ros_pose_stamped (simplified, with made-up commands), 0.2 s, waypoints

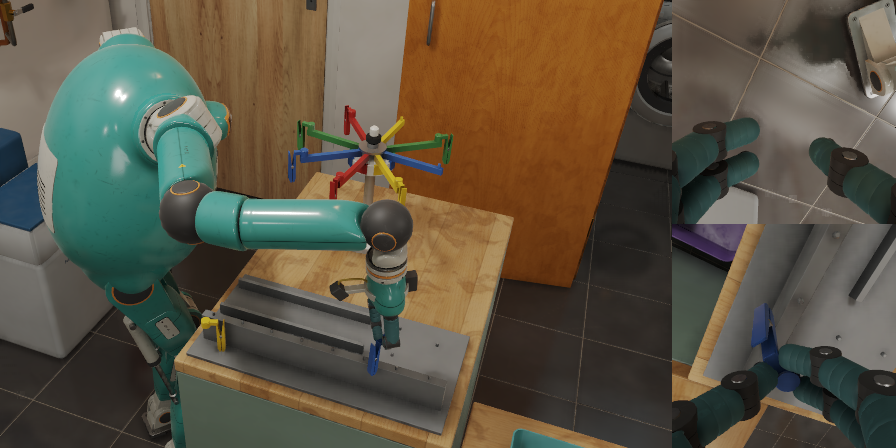R 207 -730 1040, 13 6 -99, 27 96 9, 3, tips 0 -11 145, 12 5 145, -12 12 147. L 65 331 372, -8 -6 -100, -36 -93 9, 30, tips 0 24 146, 12 -23 147, -12 -23 147. Base. Camera -249 -1404 1829, 38 72 -58, 90 -44 5
right_pose: {position: {x: 0.2071, y: -0.7297, z: 1.0401}, orientation: {x: 0.140, y: 0.988, z: 0.037, w: 0.059}}
right_gripper: {position: 0.0027}
right_thumb: {thumb_x: 0.0000, thumb_y: -0.0113, thumb_z: 0.1447}
right_index: {index_x: 0.0115, index_y: 0.0045, index_z: 0.1452}
right_middle: {middle_x: -0.0115, middle_y: 0.0125, middle_z: 0.1469}
left_pose: {position: {x: 0.0651, y: 0.3309, z: 0.3716}, orientation: {x: 0.982, y: -0.185, z: -0.032, w: 0.038}}
left_gripper: {position: 0.0297}
left_thumb: {thumb_x: 0.0000, thumb_y: 0.0240, thumb_z: 0.1458}
left_index: {index_x: 0.0115, index_y: -0.0227, index_z: 0.1467}
left_middle: {middle_x: -0.0115, middle_y: -0.0227, middle_z: 0.1467}
base: {forward: 0.0000, left: 0.0000, turn_left: 0.000}

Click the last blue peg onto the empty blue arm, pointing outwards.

right_pose: {position: {x: 0.2581, y: -0.6786, z: 1.0983}, orientation: {x: -0.023, y: 0.998, z: 0.042, w: 0.051}}
right_gripper: {position: 0.0000}
right_thumb: {thumb_x: 0.0000, thumb_y: 0.0179, thumb_z: 0.1267}
right_index: {index_x: 0.0115, index_y: -0.0155, index_z: 0.1332}
right_middle: {middle_x: -0.0115, middle_y: -0.0156, middle_z: 0.1319}
left_pose: {position: {x: 0.0674, y: 0.3314, z: 0.3722}, orientation: {x: 0.982, y: -0.185, z: -0.030, w: 0.037}}
left_gripper: {position: 0.0305}
left_index: {index_x: 0.0115, index_y: -0.0226, index_z: 0.1470}
left_middle: {middle_x: -0.0115, middle_y: -0.0226, middle_z: 0.1470}
base: {forward: 0.0002, left: 0.0005, turn_left: 0.001}
